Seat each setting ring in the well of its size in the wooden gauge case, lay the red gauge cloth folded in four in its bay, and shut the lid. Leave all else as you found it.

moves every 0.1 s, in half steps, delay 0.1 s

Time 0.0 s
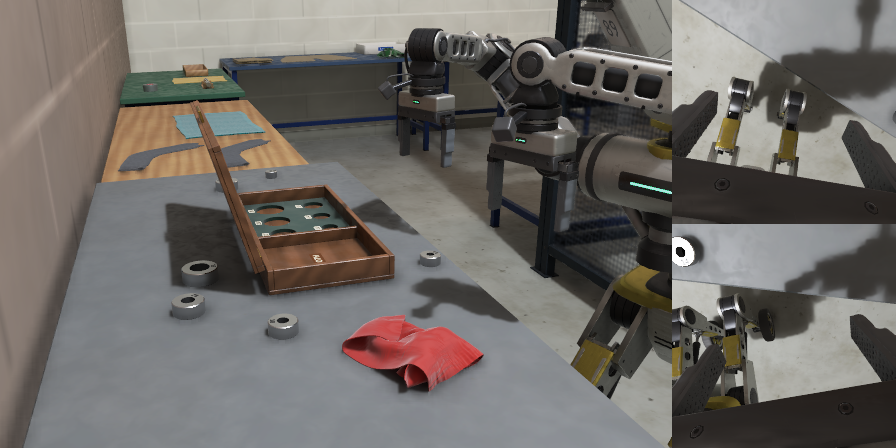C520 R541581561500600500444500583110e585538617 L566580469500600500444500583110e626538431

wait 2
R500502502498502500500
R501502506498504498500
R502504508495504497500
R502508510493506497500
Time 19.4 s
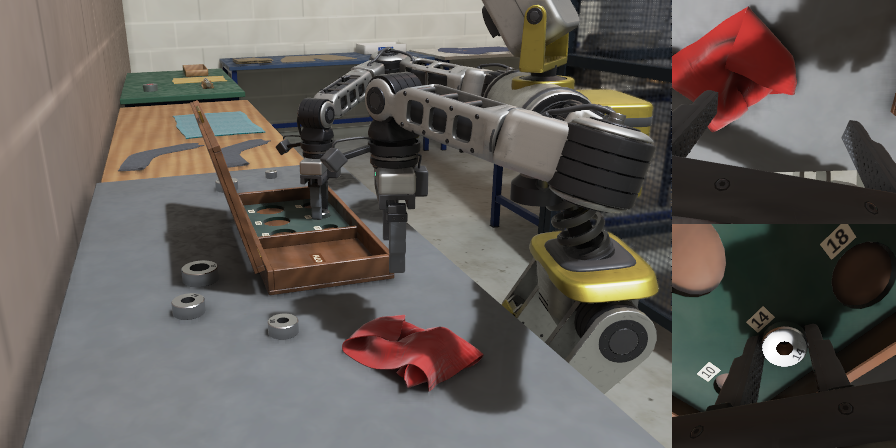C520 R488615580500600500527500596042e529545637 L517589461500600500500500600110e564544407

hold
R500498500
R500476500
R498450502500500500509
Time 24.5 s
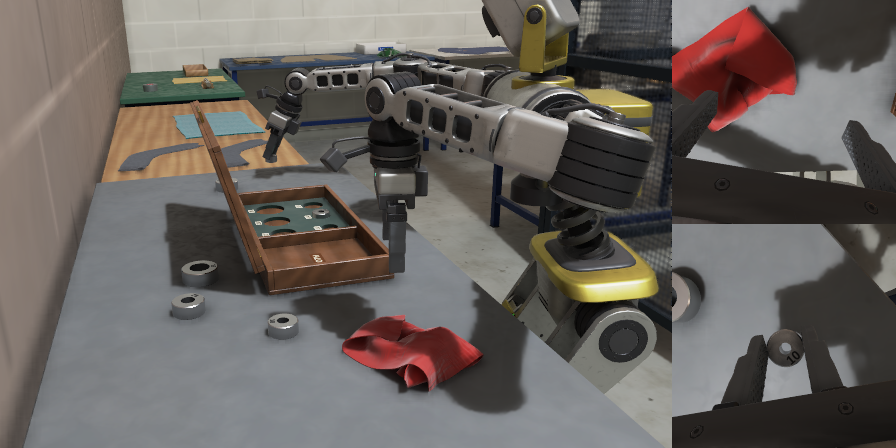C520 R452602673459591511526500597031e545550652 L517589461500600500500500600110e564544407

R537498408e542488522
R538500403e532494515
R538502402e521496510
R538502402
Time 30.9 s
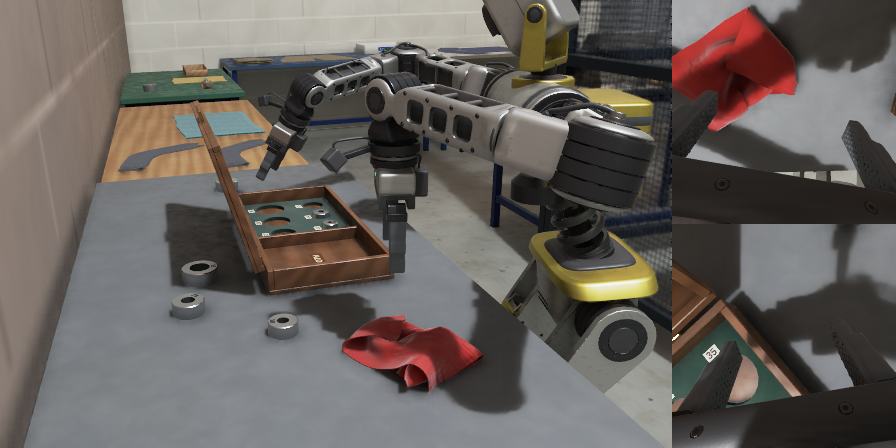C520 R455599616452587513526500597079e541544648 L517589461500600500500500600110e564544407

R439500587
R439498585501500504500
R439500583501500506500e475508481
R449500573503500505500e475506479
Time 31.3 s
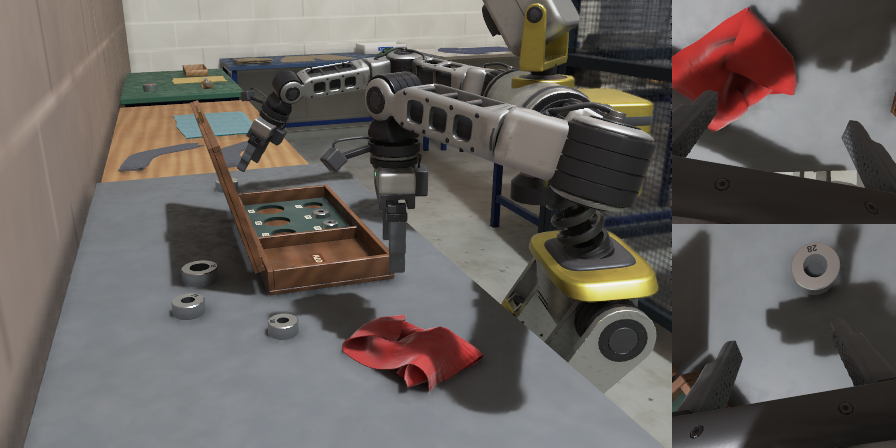C520 R442599635450585513526500597079e539546647 L517589461500600500500500600110e564544407

R463498553e477508480
R480500529500500502500e483506487
R492500510
hold
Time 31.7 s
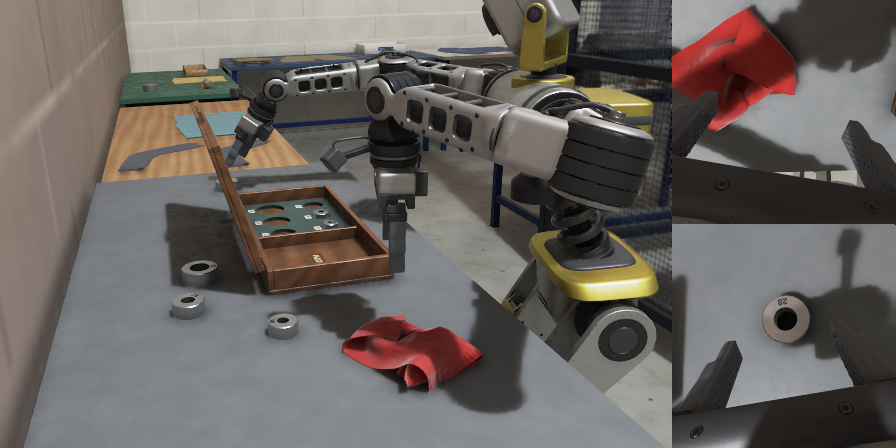C520 R433599648448584514526500597079e534548643 L517589461500600500500500600110e564543407

hold
hold
hold
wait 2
R492518502
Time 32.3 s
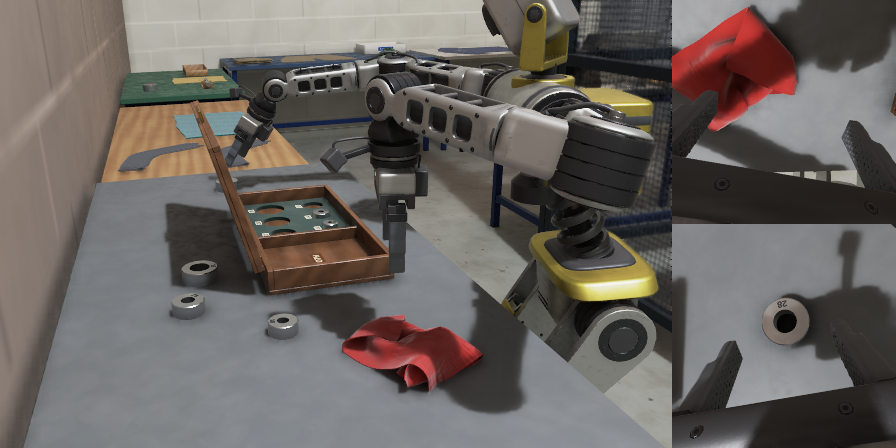C520 R433599648447584514526500597079e534548643 L517589461500600500500500600110e564543407

R480540504
R473554506
R473556506
R475550506
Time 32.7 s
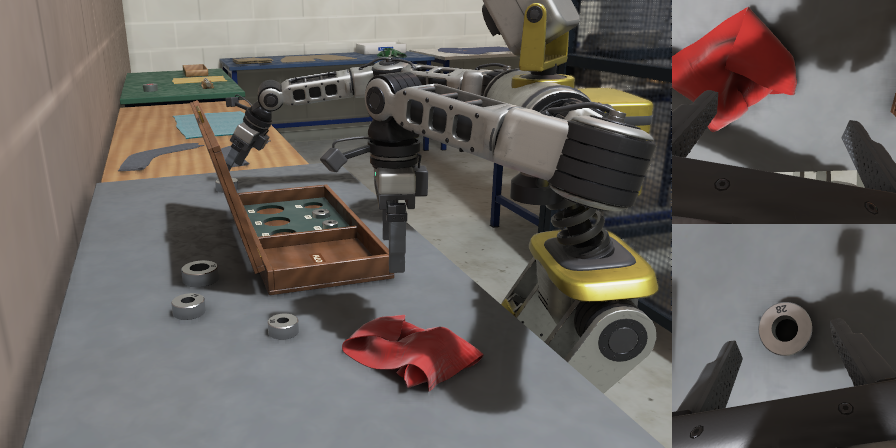C520 R430607649448584514526500597079e530552639 L517589461500600500500500600110e564543407

R479542505
R488524503
hold
hold
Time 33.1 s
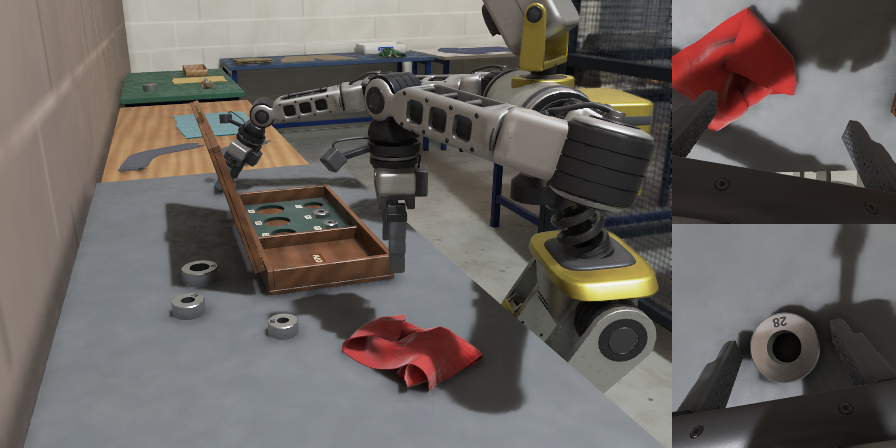C520 R425616650448584514526500597079e525558632 L517589461500600500500500600110e564543407

R500500500500500500469
hold
R500500500
hold
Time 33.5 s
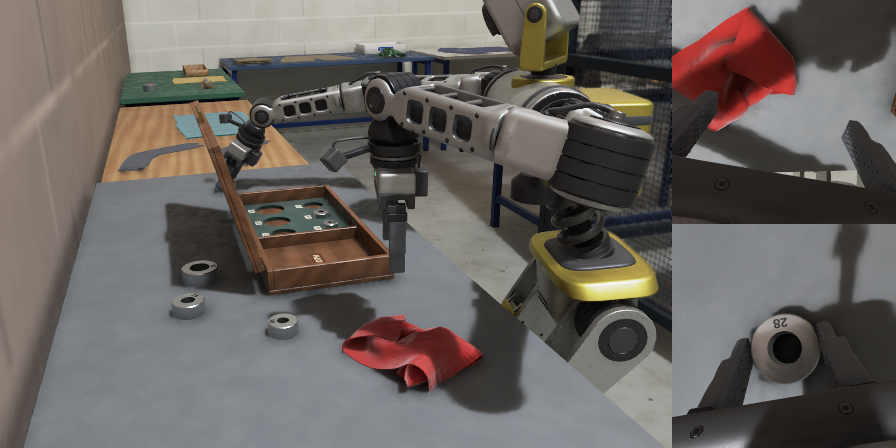C520 R425615650447584514526500597056e525558632 L517589461500600500500500600110e564543407

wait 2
R500496500
R500474500
R502446498
R506426489
R515426474e518452525
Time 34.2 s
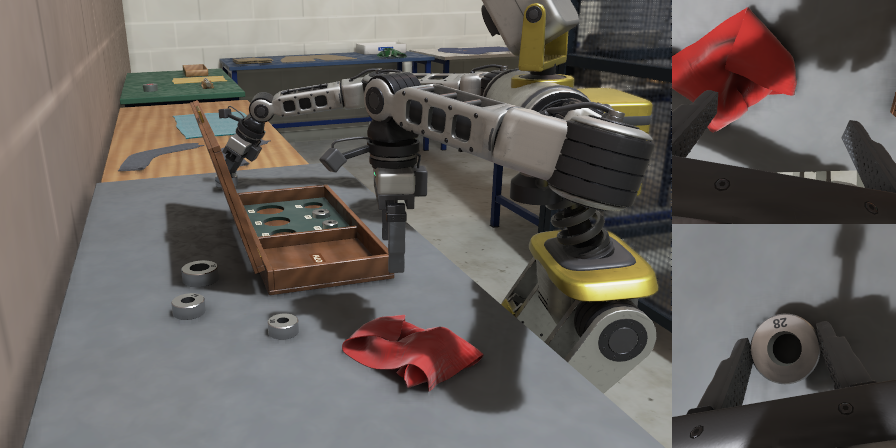C520 R425610650448584514526500597057e526556633 L517589461500600500500500600110e564543407

R529452446
R544482423
R550498411
R551500409
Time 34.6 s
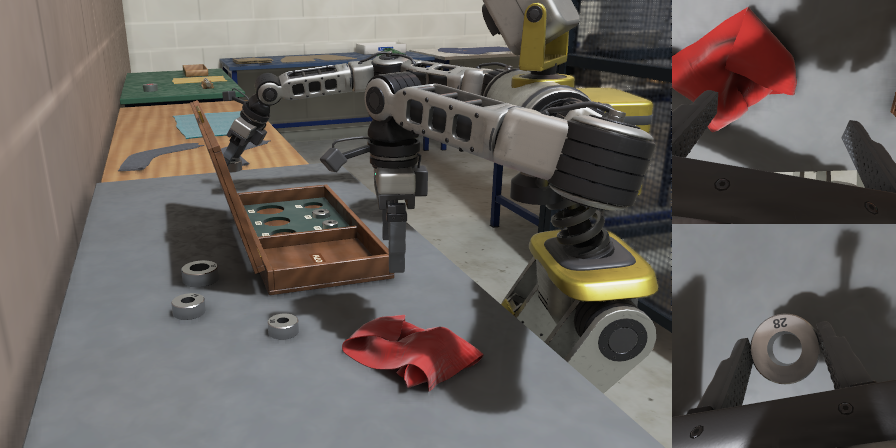C520 R431600638447584514526500597057e532547640 L517589461500600500500500600110e564543407

R551498407e512482510
R550498409
R550498409
R550500409
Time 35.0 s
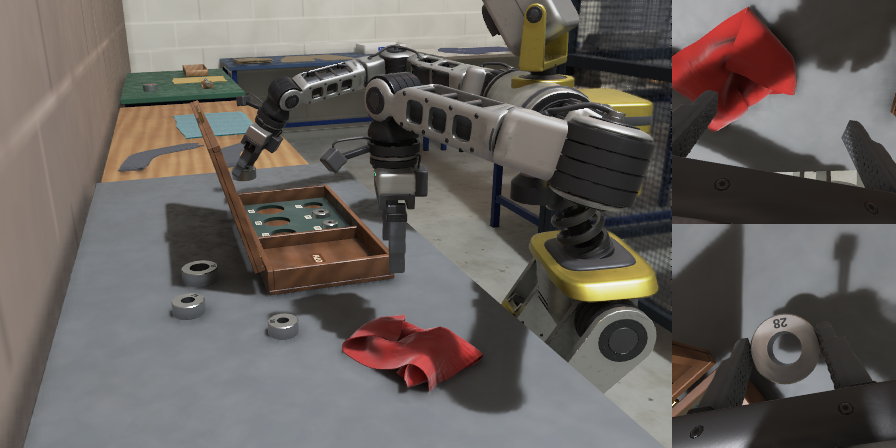C520 R442600618447584514526500597057e535544643 L517589461500600500500500600110e564544407

R549498407
R550498409e483484479
R550498409
R550498409
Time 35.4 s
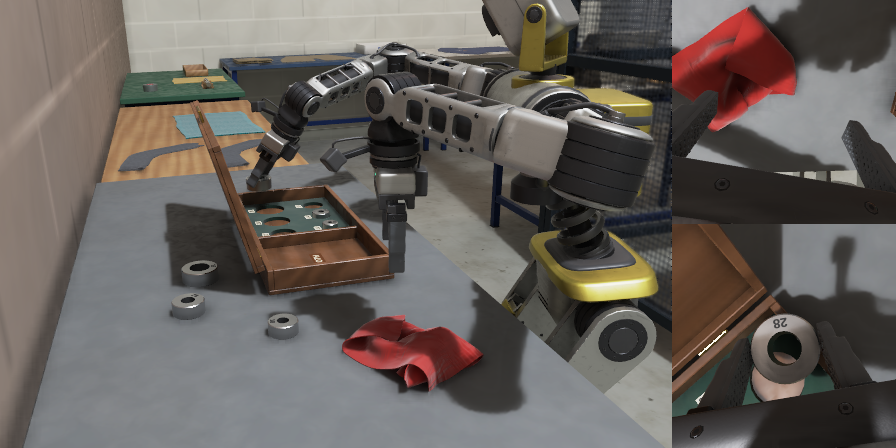C520 R453600598447584514526500597057e533542640 L517589461500600500500500600110e564544407

R550498409
R548498413
R540500430e475486462
R526500453
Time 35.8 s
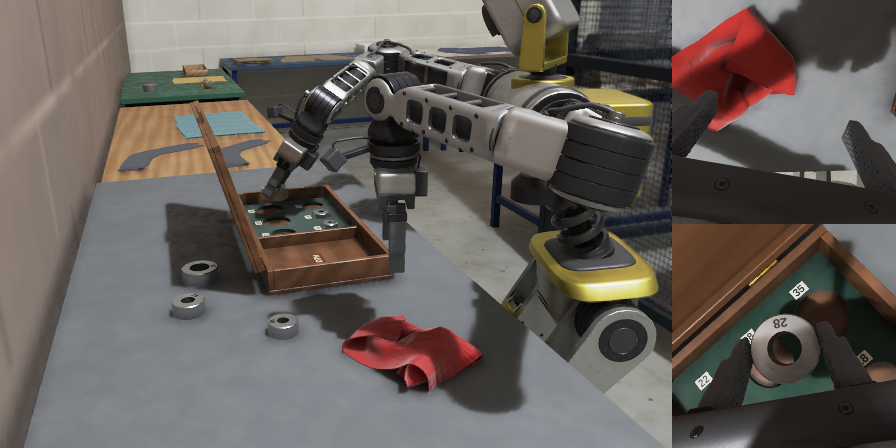C520 R464600578447584514526500597057e527540633 L517589461500600500500500600110e564544407

R513498477
R505498493500500500500
hold
hold
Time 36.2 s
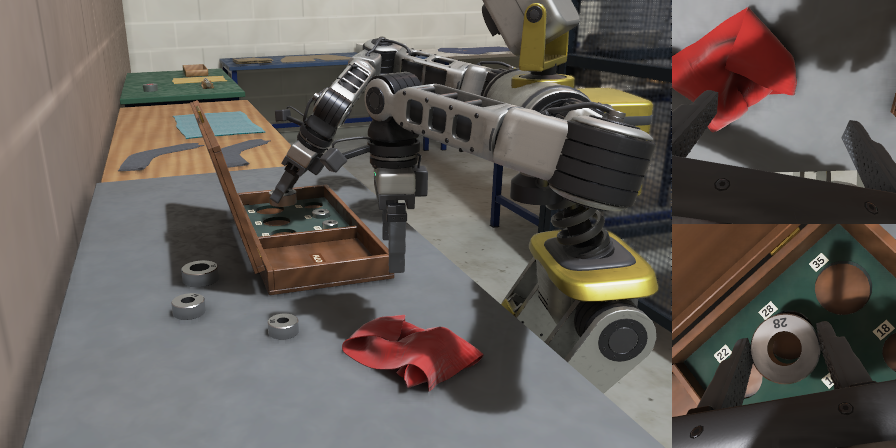C520 R468600571447584514526500597057e524539629 L517589461500600500500500600110e564543407

R493512504
R485526505
R483534506
R484532503
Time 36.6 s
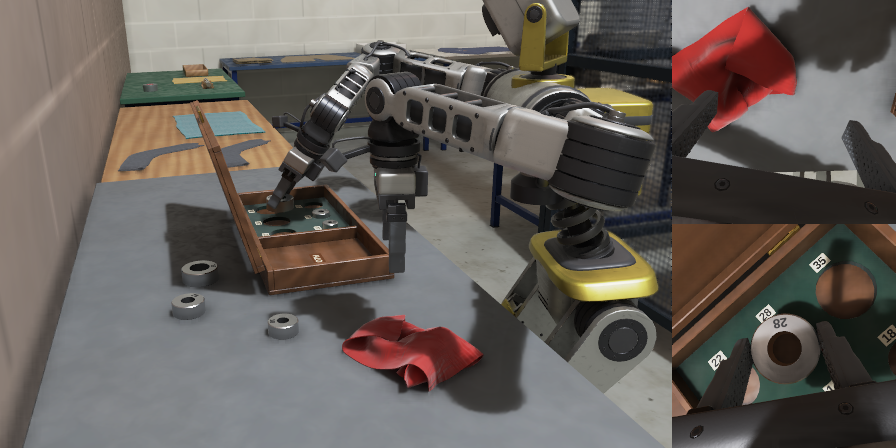C520 R465604572447584514526500597057e524540628 L517589461500600500500500600110e564543407

R490528502
R496522501
R502520502
R502518500
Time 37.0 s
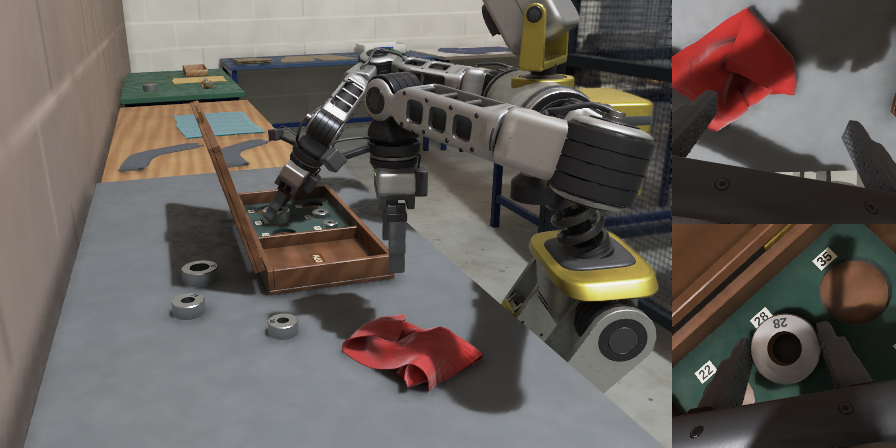C520 R464611573447584514526500597057e522544628 L517589461500600500500500600110e564543407

R500510500
R500502500
hold
hold
R500502500500500500510
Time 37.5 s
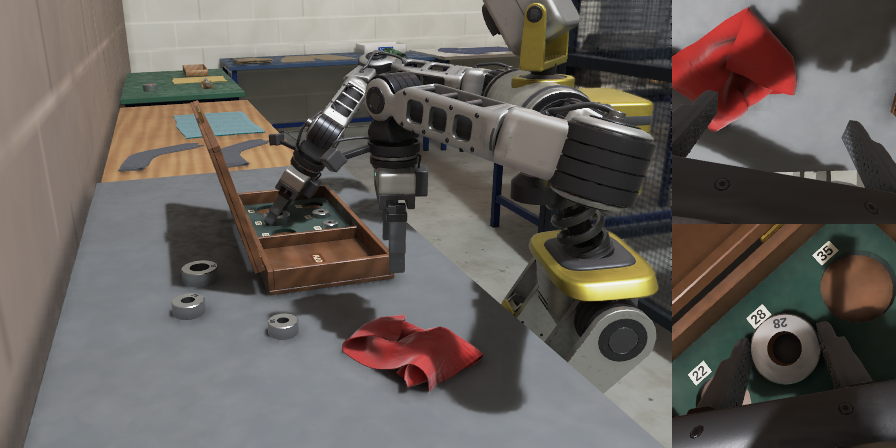C520 R464613573447584514526500597057e522546628 L517589461500600500500500600110e564543407

R500502500500500500507
hold
hold
R500486500
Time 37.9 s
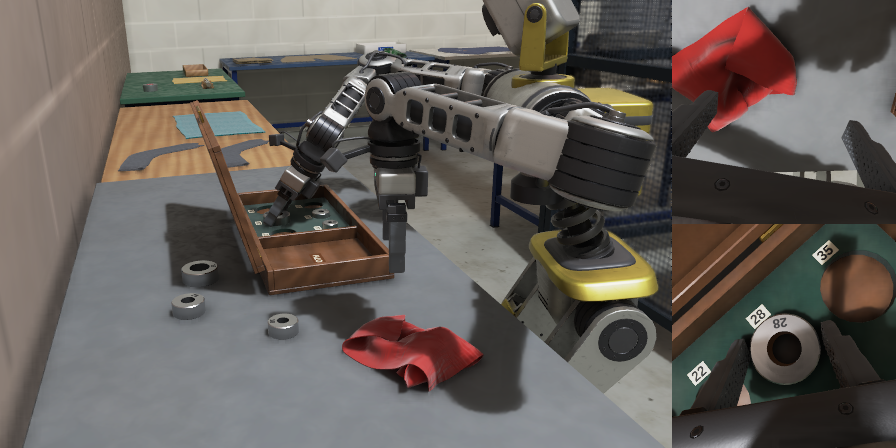C520 R464613573447584514526500597064e522546628 L517589461500600500500500600110e564543407

R500464500
R500440500e506468501
R500422500e511456504
R500422500e511460504
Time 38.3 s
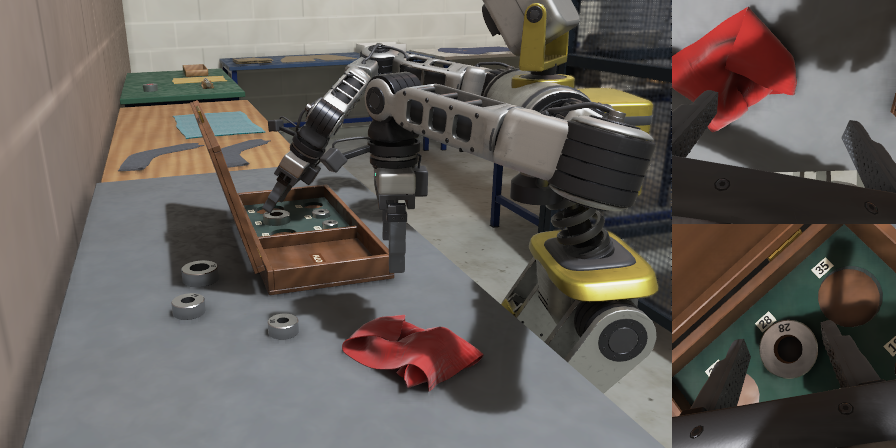C520 R464603573447584514526500597064e523542628 L517589461500600500500500600110e564544407

R500440500
R500464500
R500486500
hold
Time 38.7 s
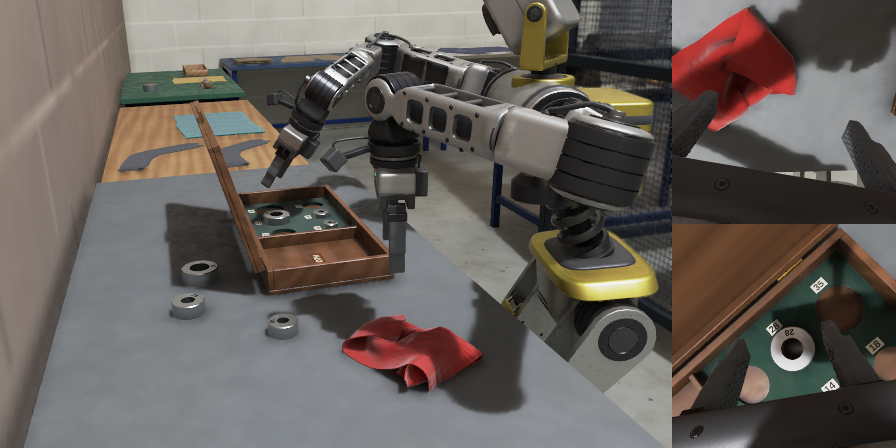C520 R464592573447584514526500597064e525536629 L517589461500600500500500600110e564543407

hold
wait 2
B499500494
B498500484
B496500472
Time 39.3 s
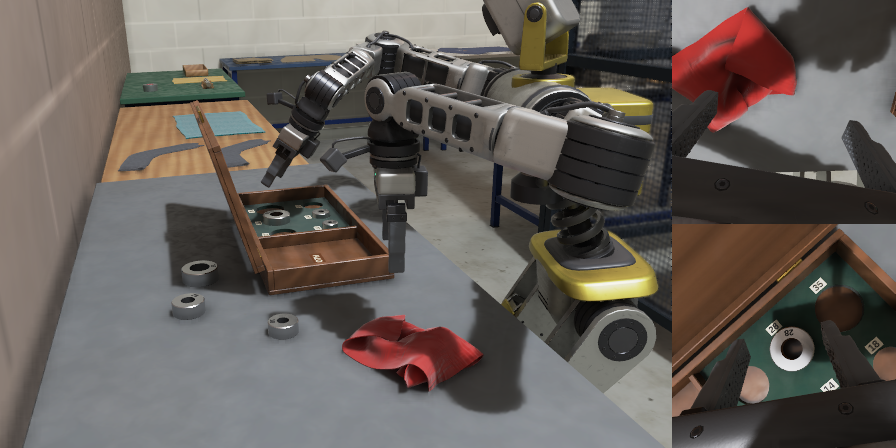C520 R464592573447584514526500596064e526536629 L517589462500600500501500600110e564543407

R500500502 L498500502 B494500461
B493500451
R500500502 B492501443
R500500502 B491501436
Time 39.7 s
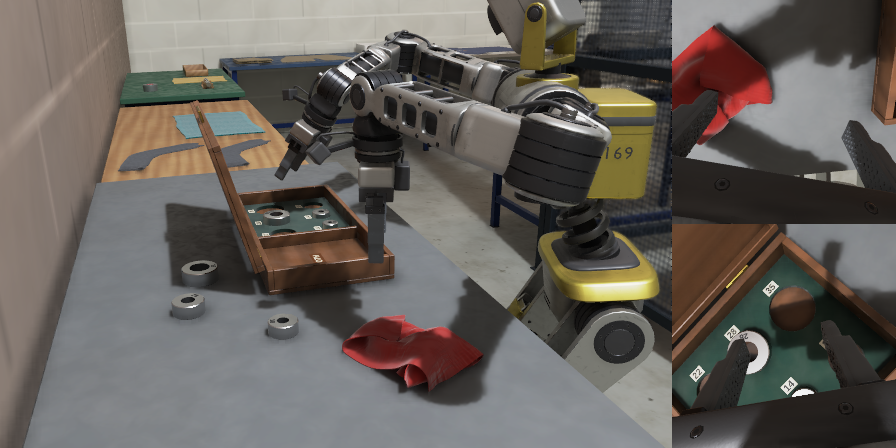C520 R472592588449584520537500593064e540536637 L512589471500600500512500599110e552543412

L500500500 B490501430
B489500426
B489500424
B489501424
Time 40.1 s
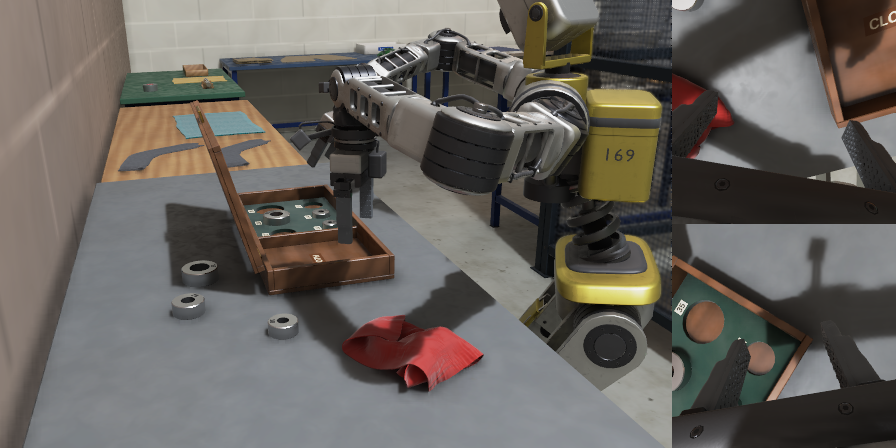C520 R491592614455584530556500583064e567536646 L505589491500600500533500594110e531543424

R500500500 B489501426
B490501429
B491501434
R500500500 B491500440
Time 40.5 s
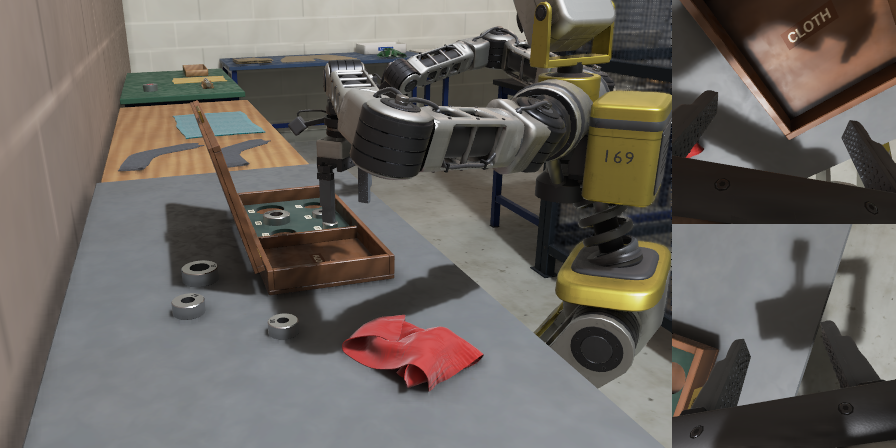C520 R517592635463584540573500568064e599536650 L502589512500600500554500584110e513543442

B492500449
B494500458
R498500498 B496500468
B497500479
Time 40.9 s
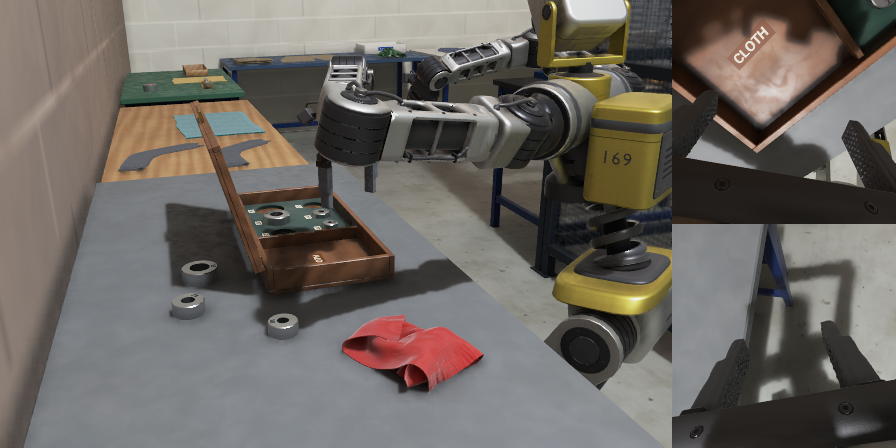C520 R538592647470584545583500555064e621536648 L504589528500600500567500574110e502543456

L500500498 B498500491
R498500498
L500500498
hold
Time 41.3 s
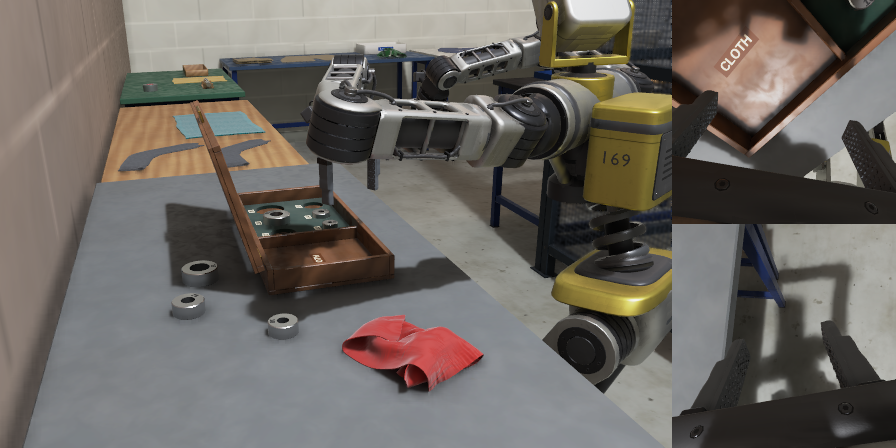C520 R543592649471584547586500552064e626536647 L504589531500600500570500572110e500543460

hold
L491502477500492500460
L481506451500484500460
L474510428500478500475
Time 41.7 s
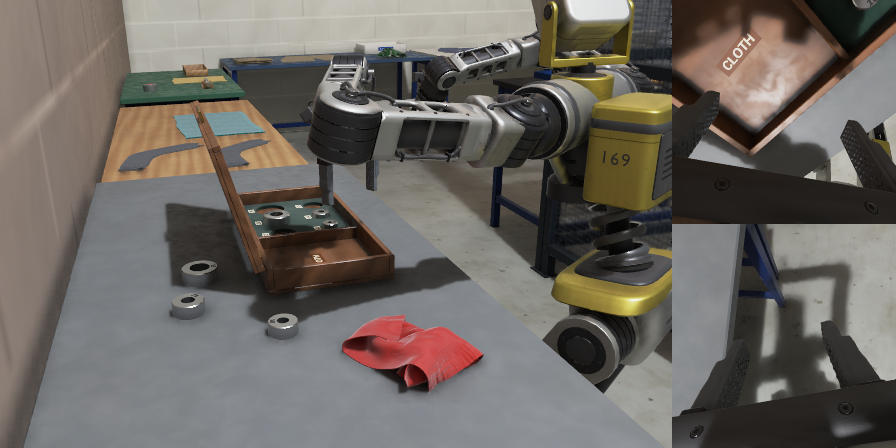C520 R543592649472584546586500552064e626536647 L503590529500600500568500574092e501544458

L469510417500474500500
L468512411500472500500
L468512409500472500500
L468512409498472500500
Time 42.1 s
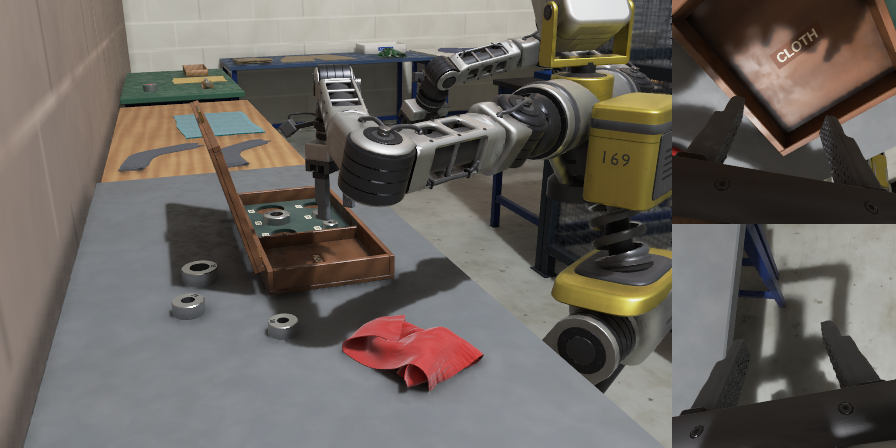C520 R543592649472584546585500552064e626536647 L497592512500600501553499585067e512554443

L466512411498472500500
L466512411498472500500
L468512411500472500500e556504467
L468510409500472500500e556482467
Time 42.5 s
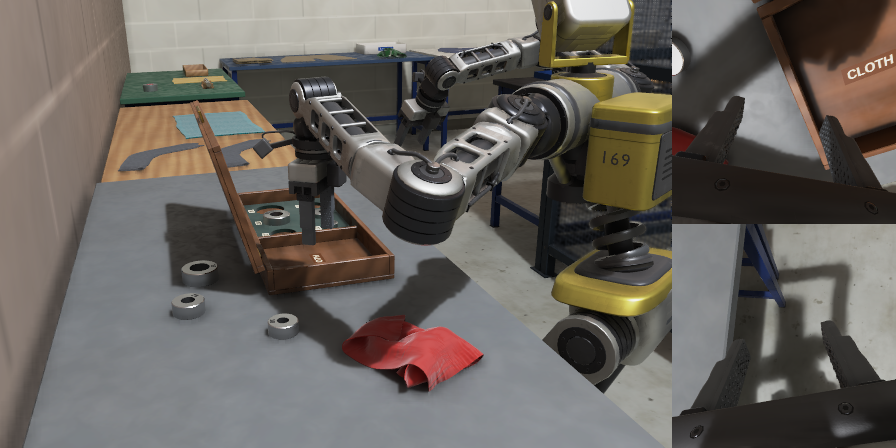C520 R543592649472584546585500552064e626536647 L489595492500600500533500594067e525562433

L466510409498472500500e549472473
L466510411498472500500e542466478
L467510415498472500500e533470484
L475508432500478502500
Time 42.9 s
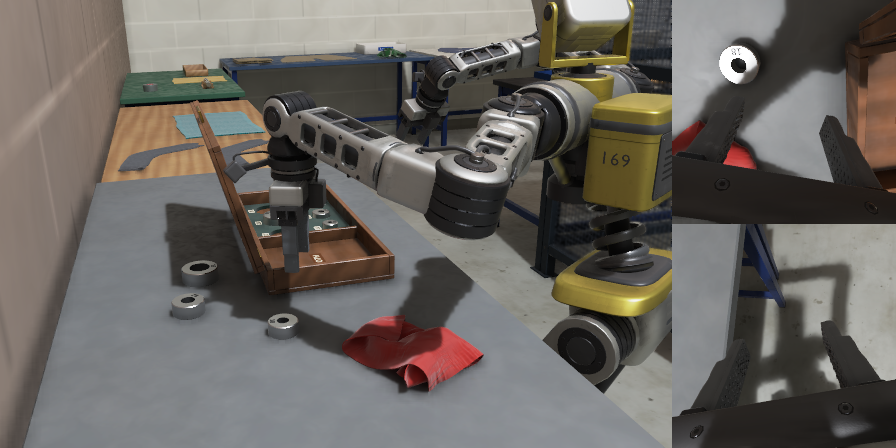C520 R543592649472584547586500552064e626536647 L482597472501600500512500599067e536557427

L484506454500486502500
L491504477
L496500493498498500500
L500500500
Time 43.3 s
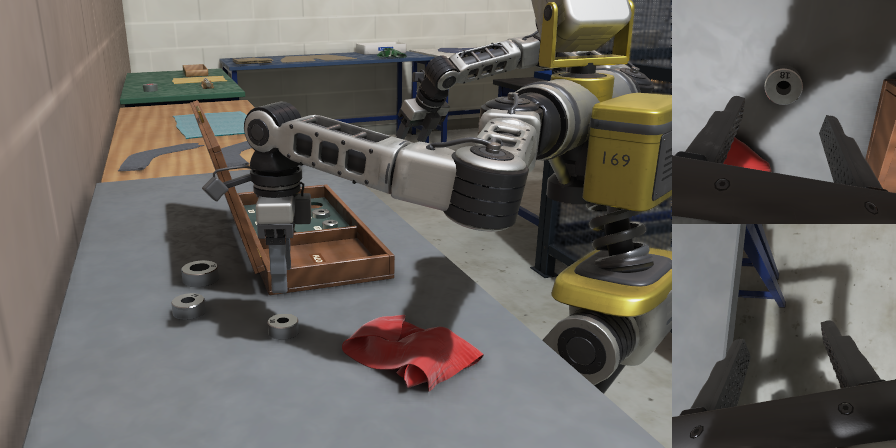C520 R543592649472584547586500552064e626536647 L478598461500600501500499600067e540555426

hold
hold
hold
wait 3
L500522498
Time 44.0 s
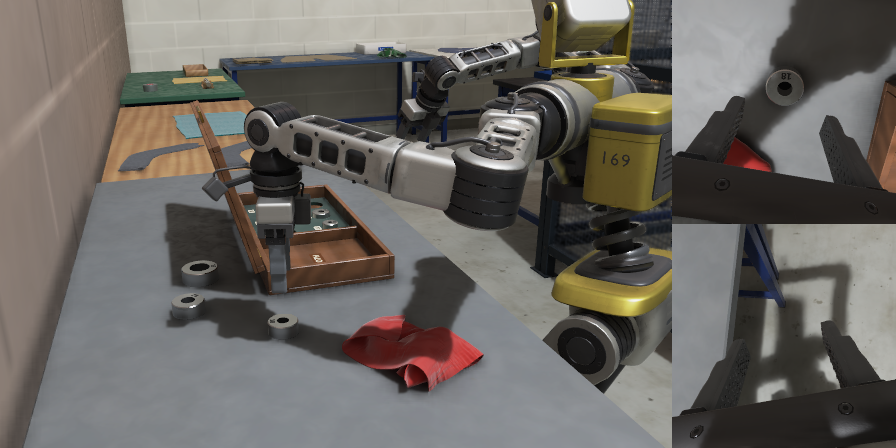C520 R543592649472584547586500552064e626536647 L478598461500600500500500600067e540555426

L498546498
L498562500
L498566500e500508502
L498560500
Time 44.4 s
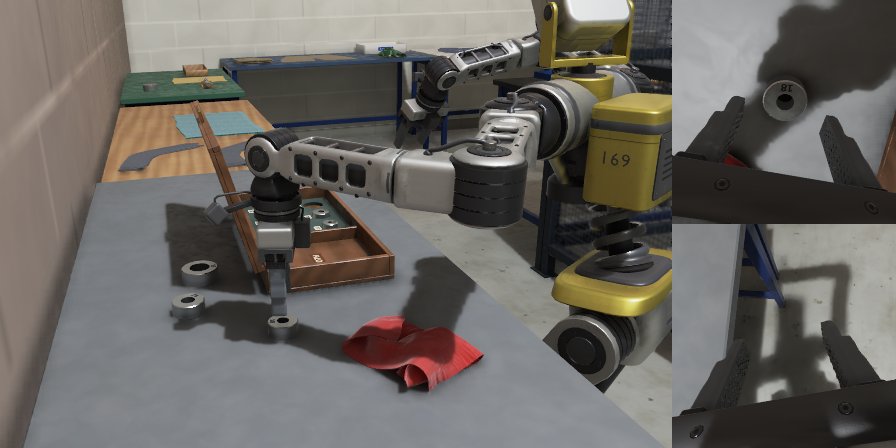C520 R543592649472584547586500552064e626536647 L477609461500600500500500600067e540555426

L498548500
L502528500
hold
L500500500
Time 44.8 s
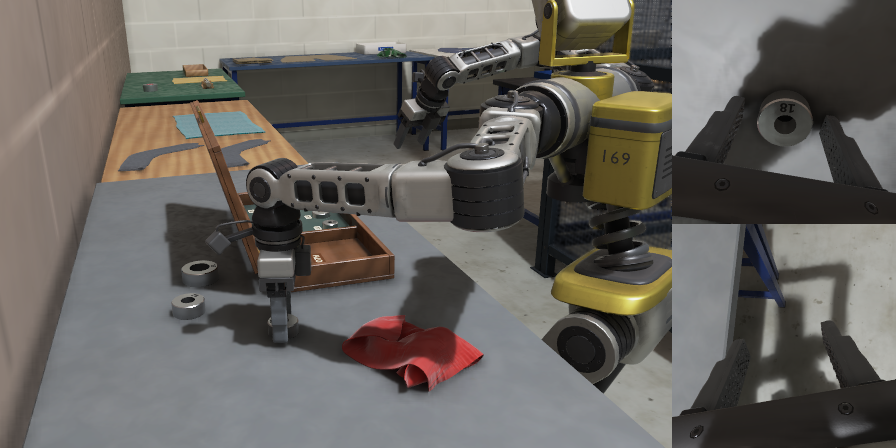C520 R543592649472584547586500552064e626535647 L477617461500600500500500600067e540556426

L500500500500500500469
hold
hold
hold
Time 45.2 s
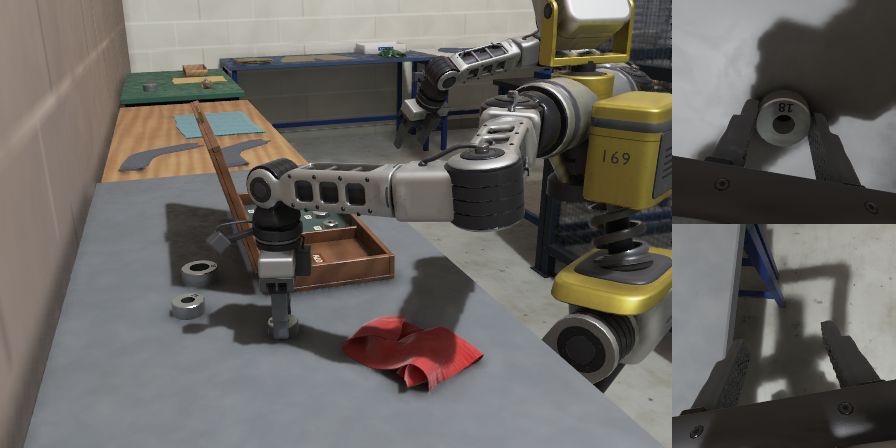C520 R543592649472584547586500552064e626535647 L477618461500600500500500600044e540555426

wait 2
L500494500500500500490
L500472500
L498446502
L501428512e494500501
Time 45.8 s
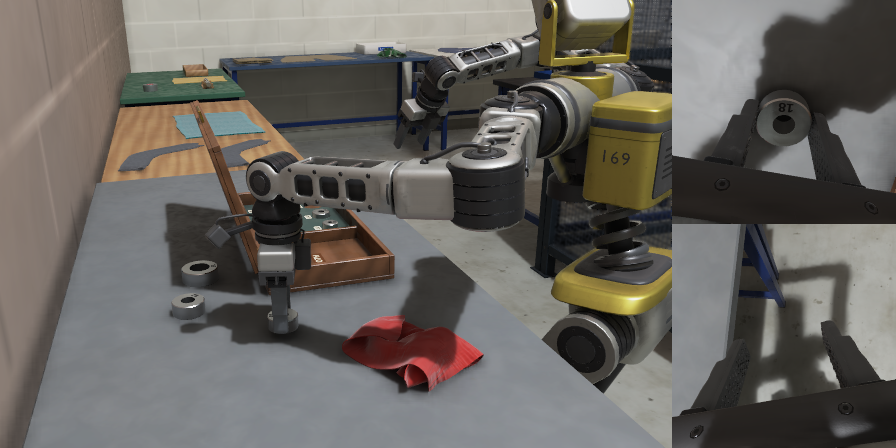C520 R543592649472584547586500552064e626535647 L477613461500600500500500600044e540555426

L501428531e483504506
L501454561
L501482590
L501498604
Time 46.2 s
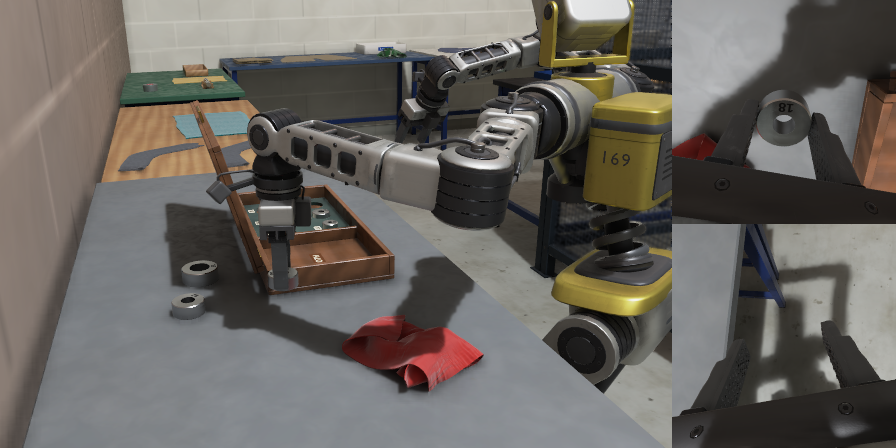C520 R543592649472584547586500552064e626536647 L477601471499600500500500600044e536555427

L501500606
L503500606
L503498606
L501498606
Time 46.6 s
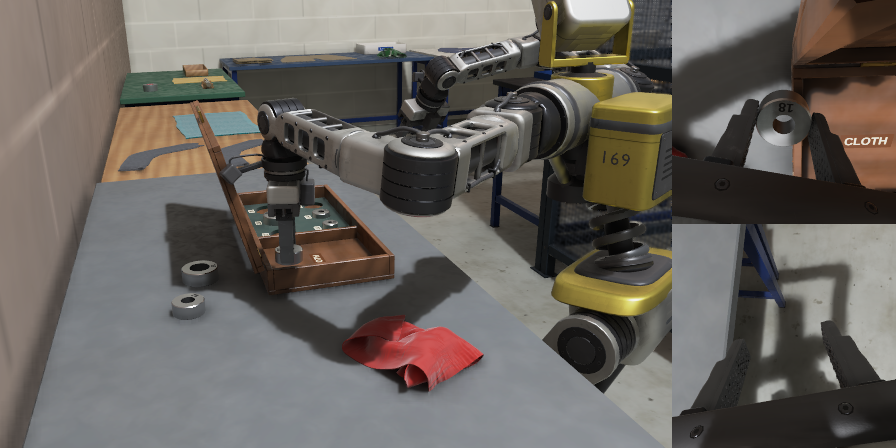C520 R543592649472584547586500552064e626536647 L478602494500600500500500600044e522554435

L501498606
L503498606
L503498606
L503500606
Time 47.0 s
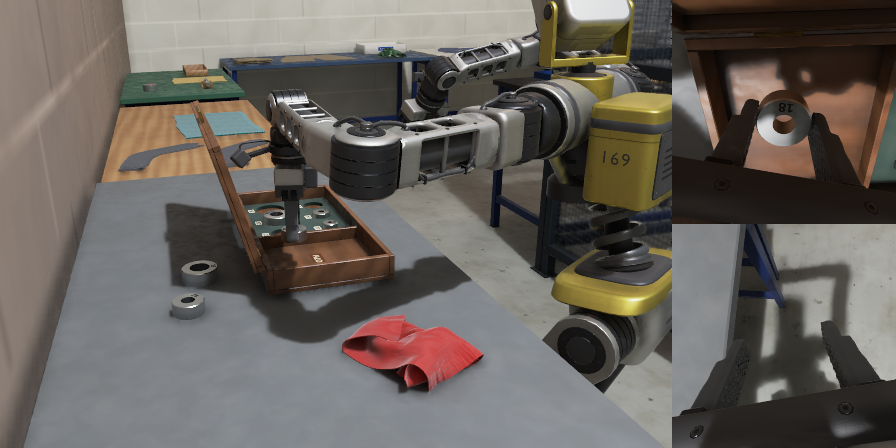C520 R543592649472584547586500552064e626536647 L479601518500600500500500600044e507553449

Re500502500 L501498604e449492585
L501498604e456488590
L503498606
L503498606
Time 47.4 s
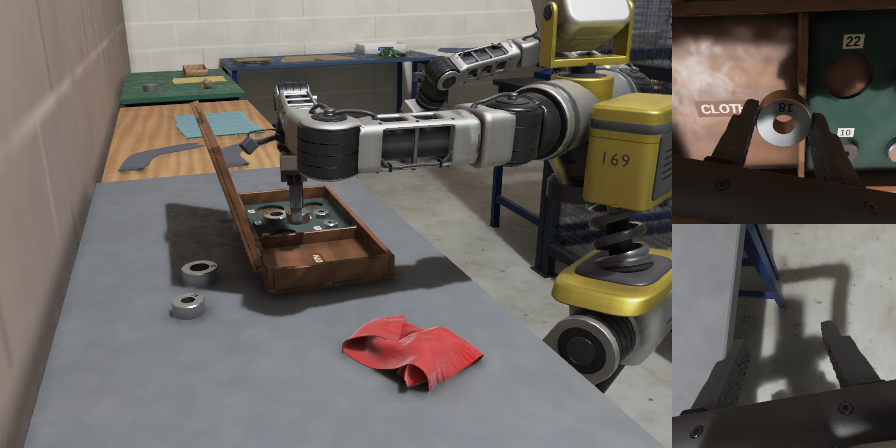C520 R543592649472584547586500552064e626536647 L479601541500600499500501600044e495552468

L501498606
L503498606
L503498604
L503498604
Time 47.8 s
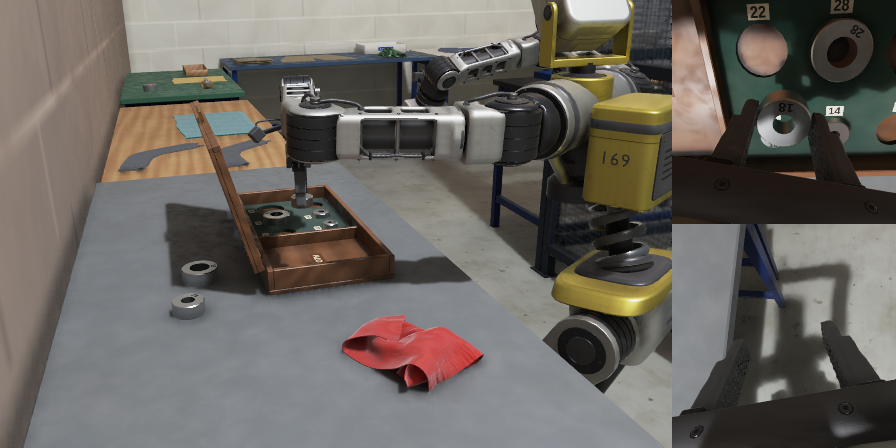C520 R543592649472584547586500552064e626536647 L480601565500600499500501600044e490551491

L501500606
L501500606
L502498600
L501498580
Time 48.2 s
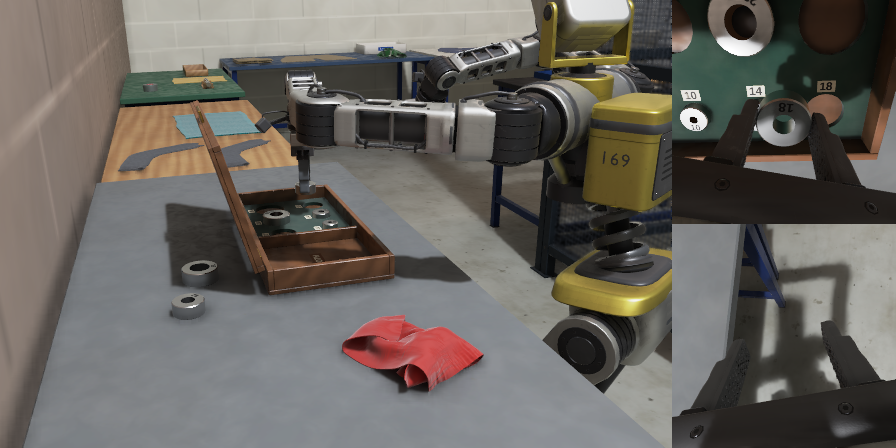C520 R543592649472584547586500552064e626536647 L481601588500600499500501600044e493551515

L500498553
L497498525
hold
hold
